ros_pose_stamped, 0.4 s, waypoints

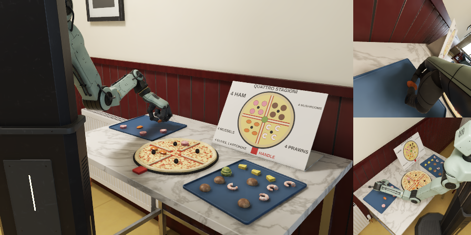R 611 -281 894, 0 0 -100, -22 -97 0, 7, tips 22 37 129, 24 71 130, 8 54 76, -14 50 68. Base. Camera -917 -423 1390, 96 4 -29, 3 -100 -1
pose: {position: {x: 0.6114, y: -0.2815, z: 0.8936}, orientation: {x: 0.994, y: -0.113, z: 0.001, w: 0.001}}
gripper: {position: 0.0066}
thumb: {thumb_x: 0.0223, thumb_y: 0.0368, thumb_z: 0.1286}
index: {index_x: 0.0243, index_y: 0.0715, index_z: 0.1301}
middle: {middle_x: 0.0081, middle_y: 0.0535, middle_z: 0.0761}
ring: {ring_x: -0.0135, ring_y: 0.0502, ring_z: 0.0683}
base: {forward: 0.0000, left: 0.0000, turn_left: 0.000}

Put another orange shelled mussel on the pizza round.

pose: {position: {x: 0.5894, y: -0.2793, z: 0.8991}, orientation: {x: 0.997, y: -0.074, z: 0.000, w: 0.001}}
gripper: {position: 0.0000}
thumb: {thumb_x: 0.0225, thumb_y: 0.0423, thumb_z: 0.1262}
index: {index_x: 0.0249, index_y: 0.0670, index_z: 0.1283}
middle: {middle_x: 0.0081, middle_y: 0.0535, middle_z: 0.0760}
ring: {ring_x: -0.0135, ring_y: 0.0520, ring_z: 0.0676}
base: {forward: 0.0000, left: 0.0001, turn_left: 0.000}
